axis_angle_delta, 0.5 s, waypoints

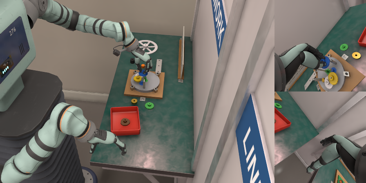R 408 -114 164, 0 0 -100, 96 26 0, 81, tips 13 -10 103, 18 89 104, 3 90 105. L 422 348 121, 1 -1 -100, -100 3 -1, 5, tips 12 -30 105, 20 -47 106, 5 -49 105. Base. Camera 614 -592 928, -16 70 -70, 97 23 1

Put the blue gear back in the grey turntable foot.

right position: 0.0 0.0 0.0; thumb: 0.0 0.0 0.0; index: 0.0 0.0 0.0; middle: 0.0 0.0 0.0
left position: -0.8 1.8 -2.8; rotation: 0.04 0.08 1.00 5.6; gripper: 0.0; thumb: 0.2 -1.2 -0.5; index: -0.1 0.7 -0.2; middle: 0.0 0.6 -0.3
base: 0.0 0.0 0.0
